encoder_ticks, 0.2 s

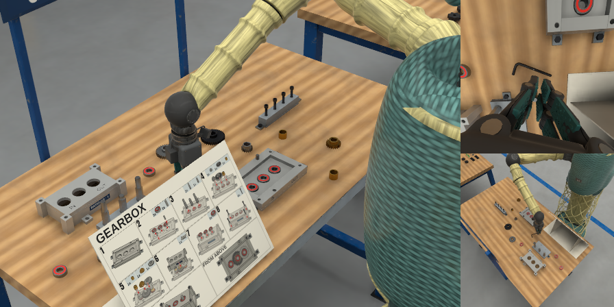R joints 101 29 56 104 93 60 10, 703 -60 78, 0 0 -100, -88 48 0, 9. Torso joints 809. Base. Camera -146 1079 1242, 43 -68 -60, -86 -52 -2
3199,2374,2685,3233,3105,2729,2166,9,809,0,0,2048

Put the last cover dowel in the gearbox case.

3221,2432,2659,3304,3082,2725,2178,0,809,0,0,2048
